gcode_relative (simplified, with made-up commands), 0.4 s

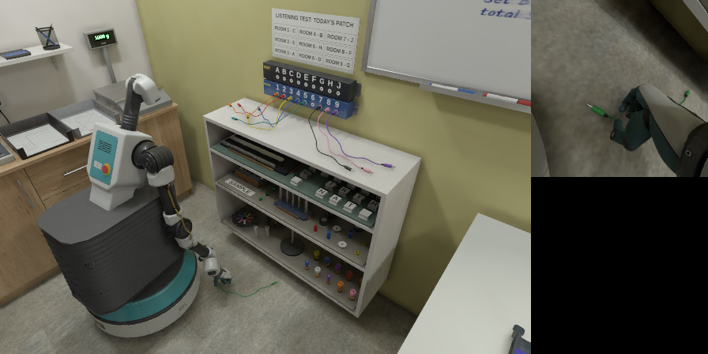R 247 -303 11, -24 8 -97, 96 -15 -25, 7, tips 17 31 106, 18 63 108, 7 43 74, -10 40 66, -21 39 59. Base. Camera -536 -1176 1549, 67 46 -58, 55 -83 -3

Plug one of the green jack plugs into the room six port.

G91 G1 X-7.2 Y8.8 Z-6.9 A-0.4 B-1.4 C-0.2 S7.7
